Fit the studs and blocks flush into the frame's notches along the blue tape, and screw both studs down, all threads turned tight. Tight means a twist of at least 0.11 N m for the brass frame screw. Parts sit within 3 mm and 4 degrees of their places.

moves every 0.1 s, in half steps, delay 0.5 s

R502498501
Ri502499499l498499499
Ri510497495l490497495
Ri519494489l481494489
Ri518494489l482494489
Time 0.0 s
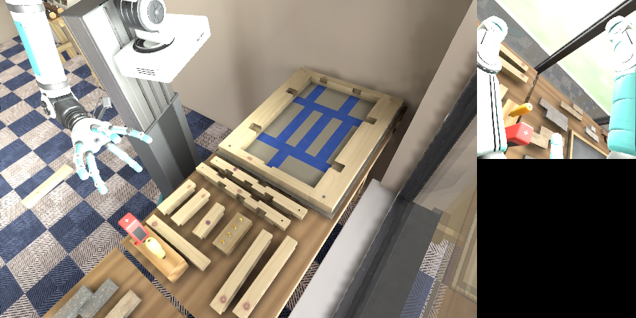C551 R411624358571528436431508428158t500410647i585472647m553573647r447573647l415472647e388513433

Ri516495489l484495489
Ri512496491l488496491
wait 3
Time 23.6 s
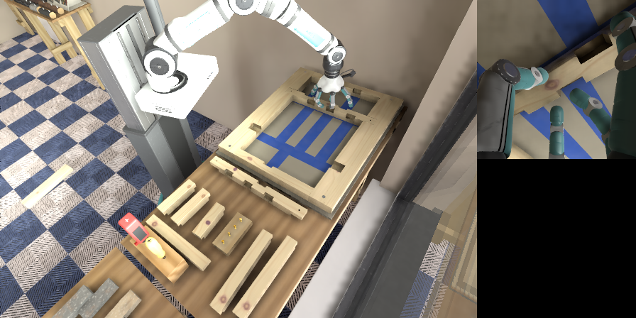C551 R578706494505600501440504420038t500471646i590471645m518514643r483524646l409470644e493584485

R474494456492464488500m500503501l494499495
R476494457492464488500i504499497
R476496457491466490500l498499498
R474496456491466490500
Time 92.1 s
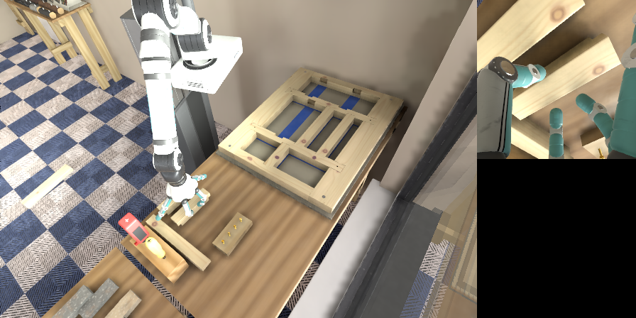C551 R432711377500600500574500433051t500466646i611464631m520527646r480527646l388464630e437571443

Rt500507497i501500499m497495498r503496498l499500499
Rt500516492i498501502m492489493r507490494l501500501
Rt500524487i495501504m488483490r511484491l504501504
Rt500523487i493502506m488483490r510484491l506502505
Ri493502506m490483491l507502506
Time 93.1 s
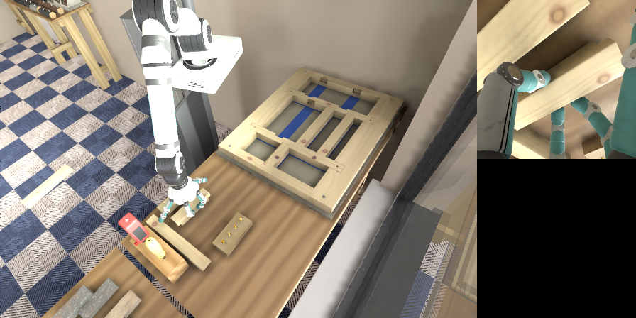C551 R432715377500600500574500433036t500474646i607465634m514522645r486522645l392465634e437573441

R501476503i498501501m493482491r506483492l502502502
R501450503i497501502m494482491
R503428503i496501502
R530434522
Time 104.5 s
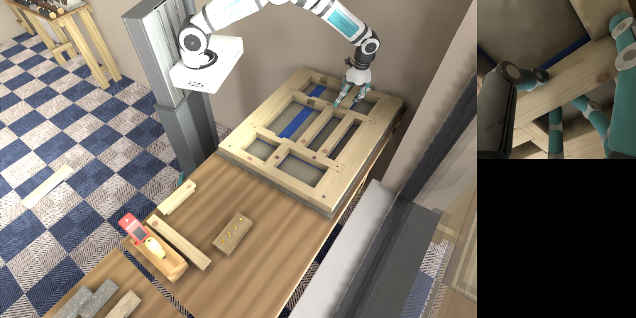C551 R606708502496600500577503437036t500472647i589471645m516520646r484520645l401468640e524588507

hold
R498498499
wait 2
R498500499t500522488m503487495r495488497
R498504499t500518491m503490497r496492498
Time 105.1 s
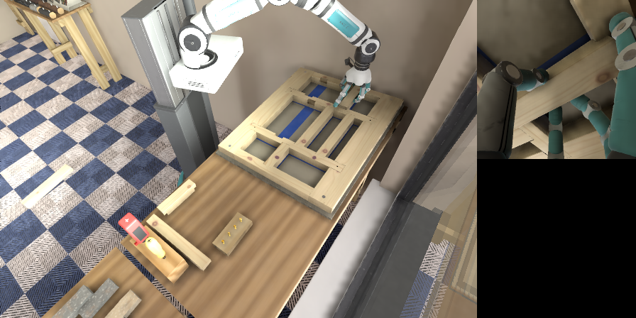C551 R606709502496600500577503437036t500472647i589471645m516520646r484520645l401468640e524589507

R498508499t500515493m502493498r496494499
R498508499t500512495m502495499r497496499
R498510499t500510496m502496499r498497499
R498514499t500507497m502497499r498498499
Rt500503499m500499500r500499500
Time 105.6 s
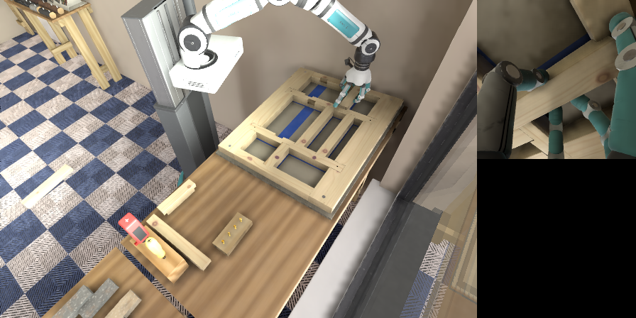C551 R606709502496600500577503437036t500472646i589471645m516520646r484520645l401468640e524589507

R497512501t500500499i500501500m499500500r500500501
Rm500501500r500501500
Rt500501499m501501500
Rt500501500m502501500r499501500
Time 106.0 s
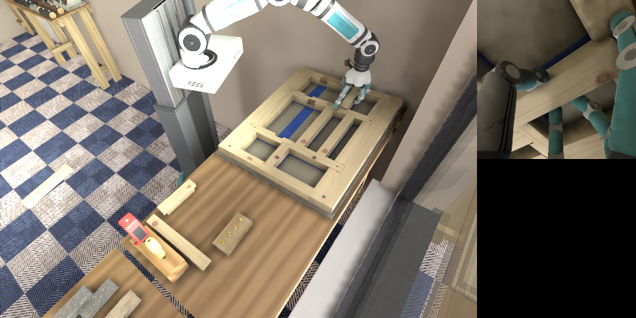C551 R606710502497600501578503437038t500472647i590470644m516521646r483521646l401468640e524589507

Rt500499500i500501500m502502500r498502500l499500499
Ri500501501
Rm501502500
Rt500500499i500502501l498499499
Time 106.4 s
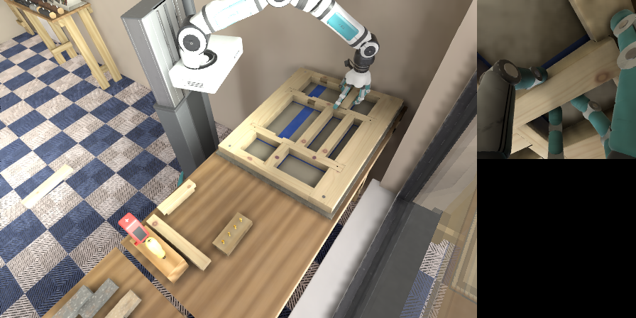C551 R606710502497600502578503437040t500469647i590469644m515521646r483521646l401468640e524590507

hold
hold
hold
R495496502i500503501
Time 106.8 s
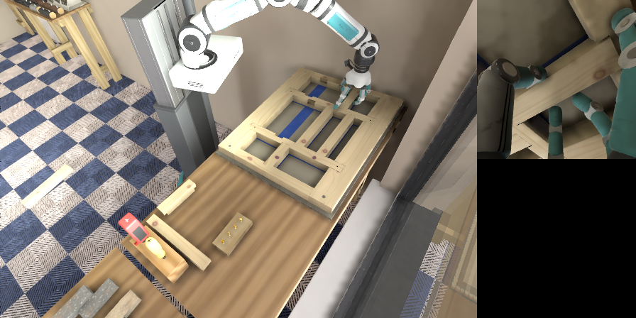C551 R606710502497600502578503437044t500468647i591469643m518523646r481523646l402468641e524590506

R494482500t500498500i501503500m502502500r499502500l499500499
R490458492i509500496m502503500r499503500l493498495
R481442478i515495490r499504501l492497493
R463450450499500497500i515494490m501502501l491497493
R446472422500500496500i512494491l493498494
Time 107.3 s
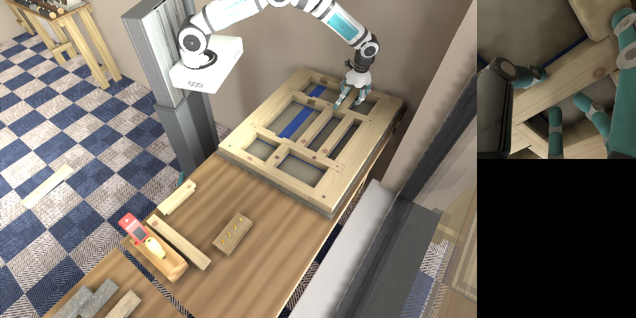C551 R606710502497600502578503437045t500468646i591469643m518524646r481524646l400468640e524590507

R435486410498502493500i508496493l495498495
R431490410497502490500t500500501m500501500
R428492411494500487500l497499497
R428492413495500485500i502500498l498499498
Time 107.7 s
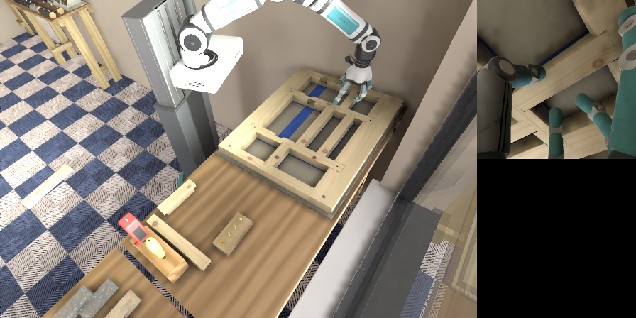C551 R605703500496600500578503437050t500466646i599470640m520526646r480526646l395466636e522584506

R427494415493502485500i501500499
R424494416492502486500l496499496
R421496419492500488500l496499496
R420496421489500489500
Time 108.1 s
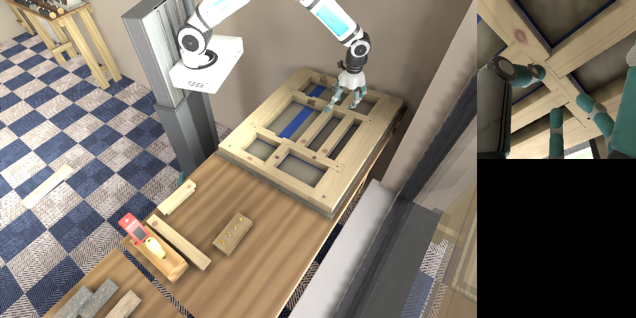C551 R592699482502600499577498436052t500466646i611464631m520527647r480527647l391464633e513572499

R420496423489502489500l497499498
R417496424490502492500
R414496427489502494500l497499497
R413498429489502496500
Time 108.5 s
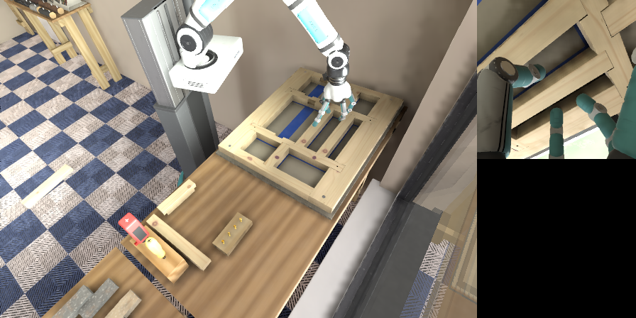C551 R577698464513599494576486436052t500466647i612464629m520528647r480527647l391464633e502562491

R413498431489502496500
R411498435490502498500
R409498436491502501500
R408498438490502503500
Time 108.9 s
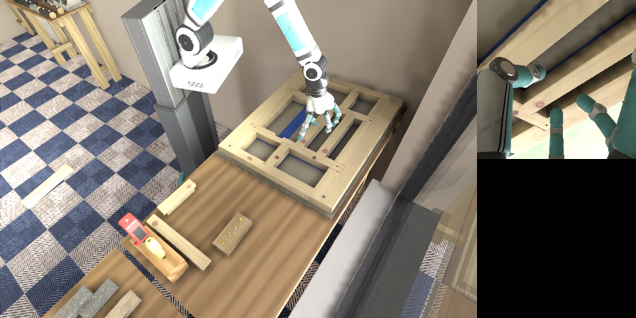C551 R560697447521597487574476437052t500466647i612464629m520528647r480528647l389464631e492556485

R405498439492504505500
R404498443493504506500
R401500446495502507500
R401498446497502507500
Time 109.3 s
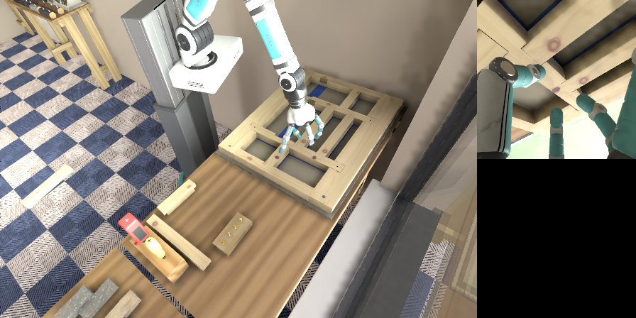C551 R544697434524595481573469438052t500466647i612464629m520528647r480528647l387463629e483553480

R399498450500504511500
R398500453500504511500
R397500455503502510500
R396500457505502510500
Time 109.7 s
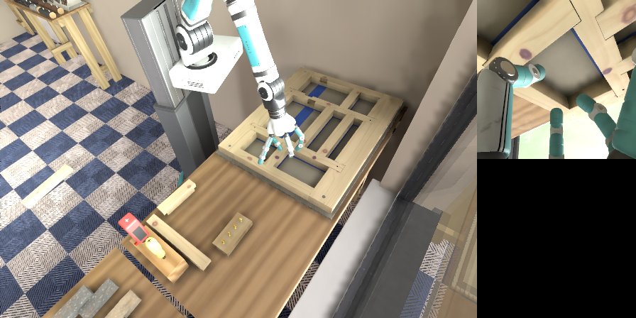C551 R522697419520594474572468439052t500466647i612464629m520528647r480528647l387463629e475551476

R395502461507502511500
R394502463508502512500
R396502465511502511500
R394504469512502509500
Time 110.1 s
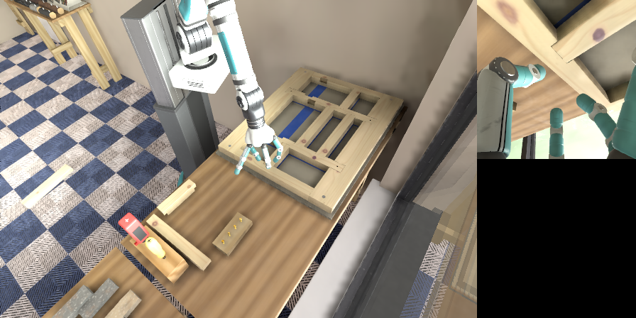C551 R500698409514595473573472438052t500466647i612464629m520528647r480528647l387463629e466550471

R393504473512502507500
R392504475514502507500
R393506477515502506500
R393508479514500503500
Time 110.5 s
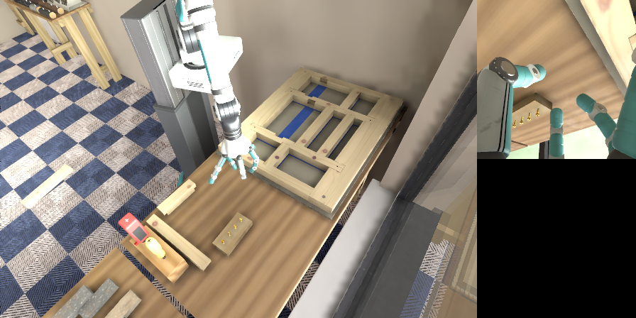C551 R478698400507597478574480436052t500466647i612464629m520528647r480528647l387463629e457551466

R392508481512500502500
R395508484510502502500
R408512489508502501500
R424514493504500501500
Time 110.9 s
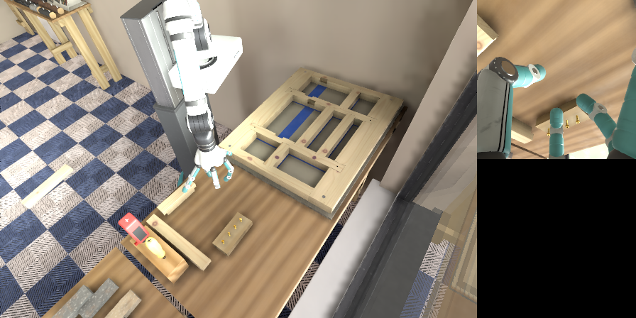C551 R454699394502599488574491434052t500466647i612464629m520528647r480528647l387463629e448554460

R444512496
R460510498501500503500
R479506499
R496502500500500500500
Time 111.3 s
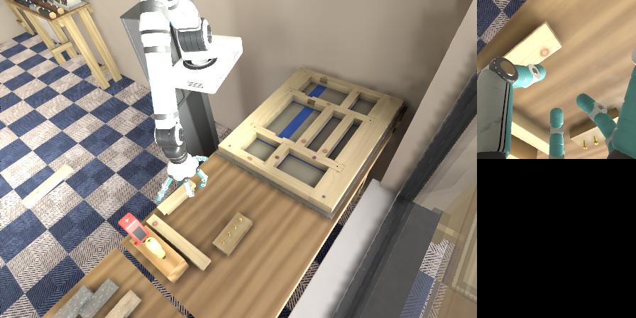C551 R434701390501600497574497433052t500466647i612464629m520528647r480528647l387463629e437559454

hold
hold
hold
hold
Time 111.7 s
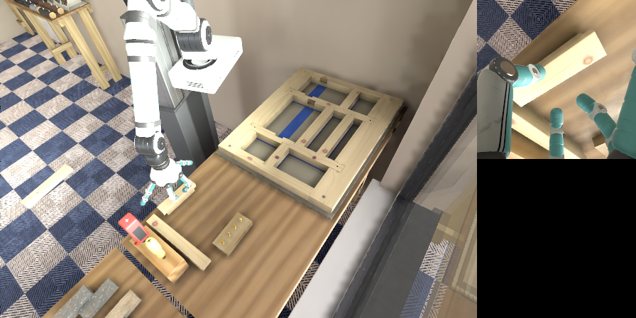C551 R419704389501600500574499433052t500466647i612464629m520528647r480528647l387463629e430562451

R503500503
hold
R502498505
R501498503
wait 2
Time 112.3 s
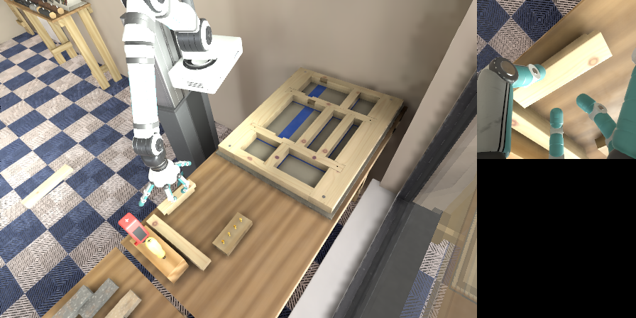C551 R417705389500600500574500433052t500466647i612464629m520528647r480528647l387463629e430563451

R501510503
R501522503
R501532503
R501536503t500503500m499498500r501499500
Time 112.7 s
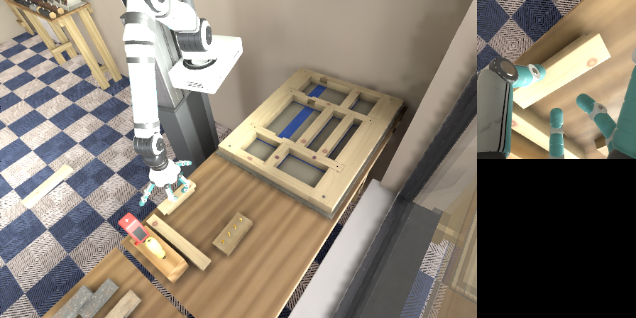C551 R417705389500600500574500433052t500466647i612464629m520528647r480528647l387463629e430563451

R501534503t500506500m497496500r503496500
R500526500t500506500m497496500
R500512500t500506500m497496500r503496500
Rt500501500m497496500r503496500
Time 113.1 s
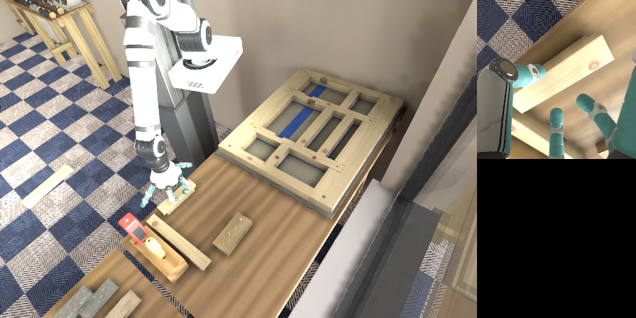C551 R417708389500600500574500433052t500466647i612464629m520528647r480528647l387463629e430564450

R501498503m497496500r501498500
Rt500507497i500500501m497496498r502496498l501500501
Rt500517492i497501503m494491494r506490494l505502504
Rt500525487i494502505m490485491r511485491l506502505
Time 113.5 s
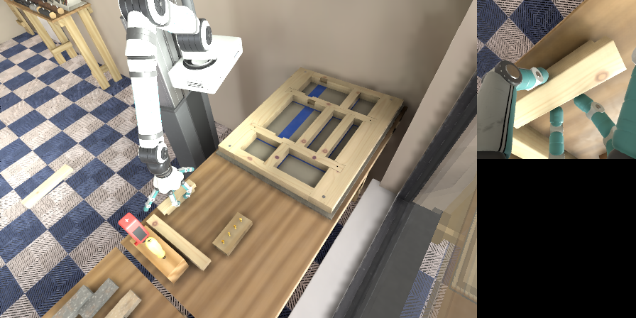C551 R417715389500600500574500433043t500471647i612464629m518525647r482524647l387463629e429568446

Rt500524486i494502505m490483490r511483490l506502505
Rt500523487i494502505l506502505
Ri494502505r509482491l506502505
Ri494502505m491482491l506502504
R501496503i494502504r508482491l506502504
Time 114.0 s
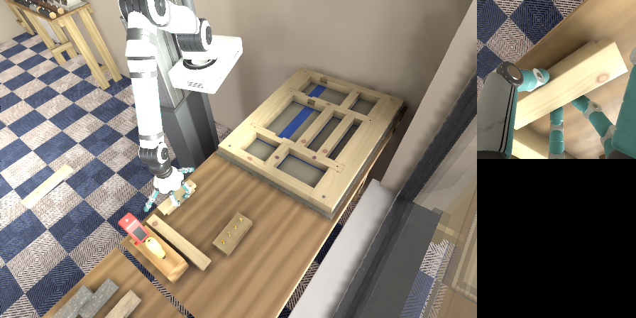C551 R417715389500600500574500433038t500473647i612464630m515523646r484522646l389464630e429569446

R501486503i494502504m492482491l506502504
R499472502i493502504l507502504
R500446500i493502504l507502504
R505428504
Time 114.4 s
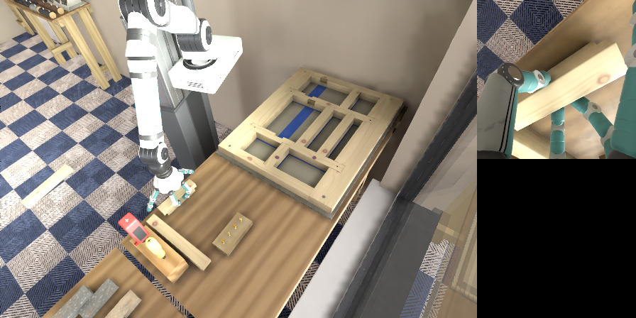C551 R417715389500600500574500433036t500475646i605466636m514523646r486523646l396466637e429569446

R537436522i495501502r507481491l504502502
R570456541
R590474551i497501501m493481491l503501501
R594484556
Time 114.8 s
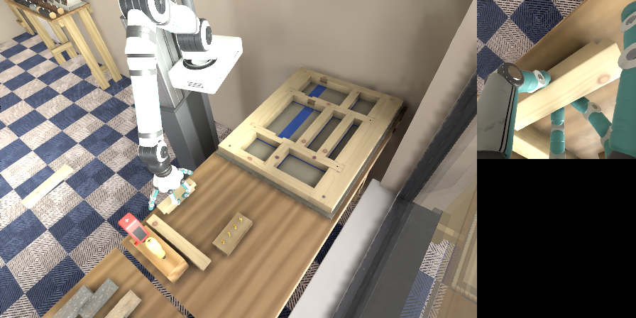C551 R418713389500600500574500433036t500475646i598468641m514523646r486523646l403468641e429567447

R593490560
R593490560
R592492562501498498500
R592492562
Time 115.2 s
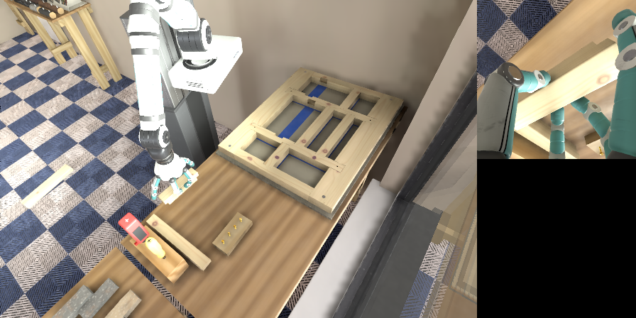C551 R423701392500600500574500433036t500475646i591470644m514523646r485522646l409470644e434558456

R590494563
R590494563500498500500m494481490r506481490
R589494565
R588494567
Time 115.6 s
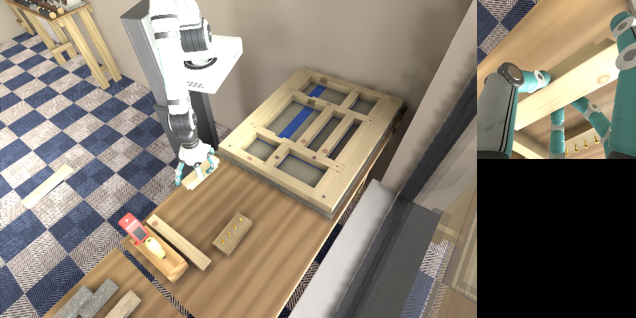C551 R445698405500600500574500433036t500475646i590471645m515522646r485522646l411471645e444551463

R586494568
R585494570
R585496570501498498500m495481491r505481491
R585496570
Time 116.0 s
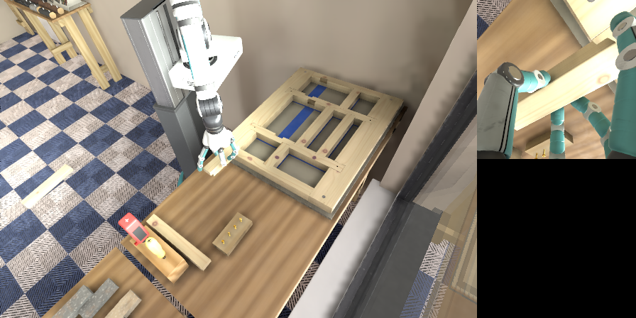C551 R465697419500600500575500434036t500474646i590471645m515522646r485522646l411471645e453547471

R584496572
R582496573
R582496573
R582496573501498498500
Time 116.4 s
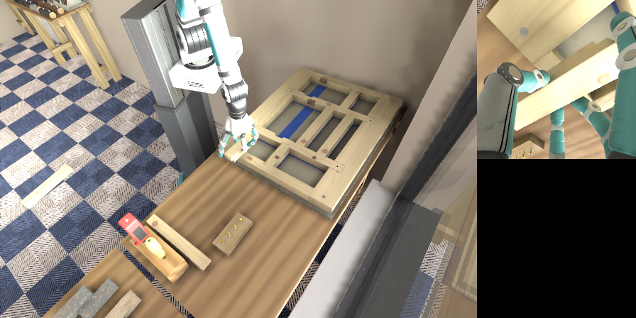C551 R484696433499600499575500434036t500474646i590471645m515522645r485522645l411471645e461545479

R579496574
R578498576503498499500
R578498578m496481491r504481491
R577498580
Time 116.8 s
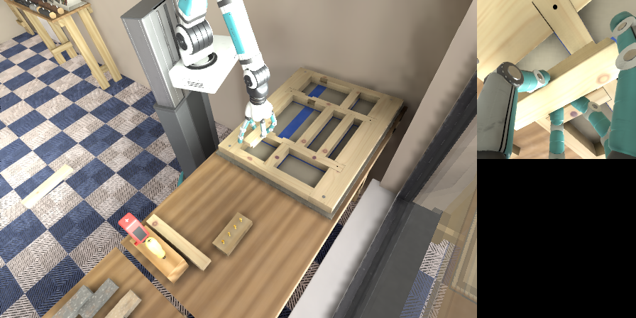C551 R502695449499600499576500435036t500474646i590471645m515522645r485522645l411471645e468544486

R575496579501498498500
R575496579
R573498580
R572498582
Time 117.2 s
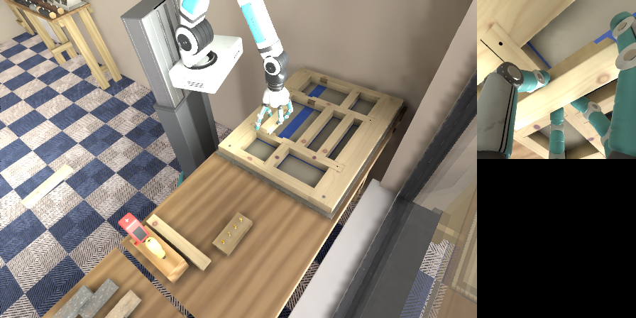C551 R519695465500600499576500435036t500474646i590471645m515522645r485522645l411471645e475545493

R569500583
R569500583503498499500
R569500585m497481491r503481491
R567500585
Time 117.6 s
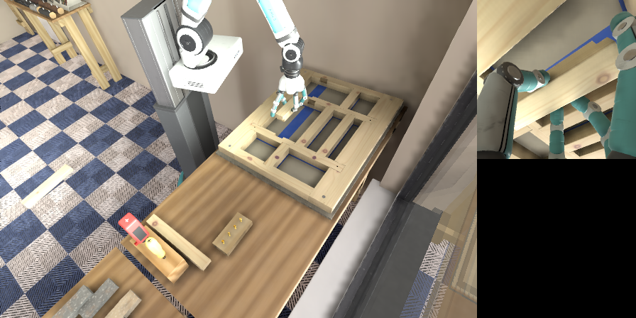C551 R536695482500600499577500436036t500474646i590471645m515522645r485521645l411471645e483547500

R564502586
R562504585501498498500
R554506578
R546510566
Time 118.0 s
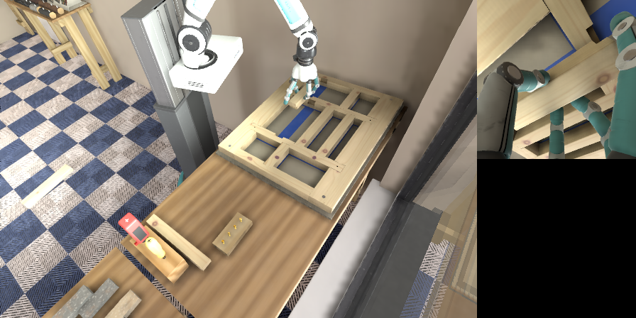C551 R552695501500600499577500436036t500474646i590471645m515521645r485521645l411471645e491551508

R528516540
R510518514m498481492
R500512500
hold
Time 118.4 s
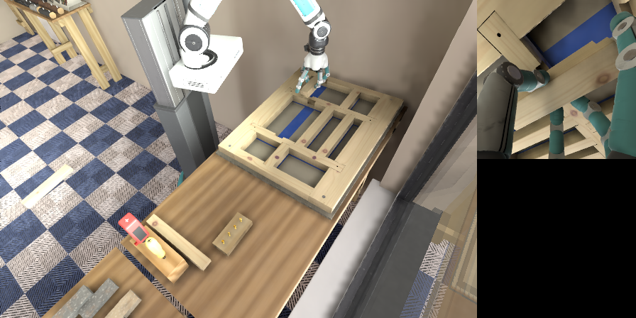C551 R564696517500600500577500437036t500474646i590471645m515521645r485521645l411471645e499556516

hold
hold
Rm498481492r502481492
R496496499
